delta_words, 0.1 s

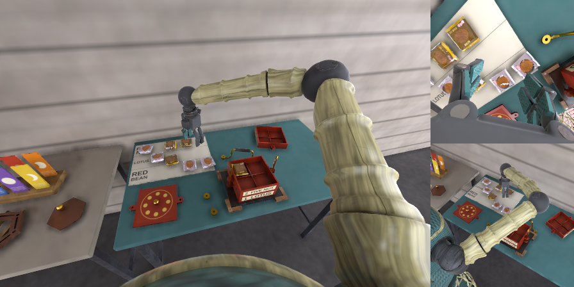R -112 540 652, 1 100 0, 75 -1 -66, 78. Base. Head -10 41. Camera 694, 0 66 75, 100 0 0

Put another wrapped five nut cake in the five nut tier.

R left 38 down 9 away 23 cw 10 B500500500 E501500
